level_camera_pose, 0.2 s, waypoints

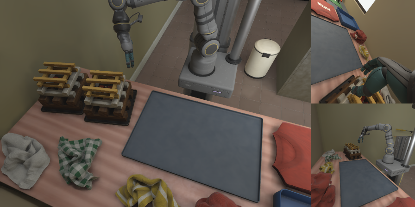R -122 532 628, -1 100 0, 16 0 -99, 46, tips 13 10 104, 18 69 105, 3 69 105. Base. Camera 790, -3 80 60, 100 3 0
R470633407499600500516500401046t500500500i500500500m500500500 B500500500

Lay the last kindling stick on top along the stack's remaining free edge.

R483631406500600500531500405046
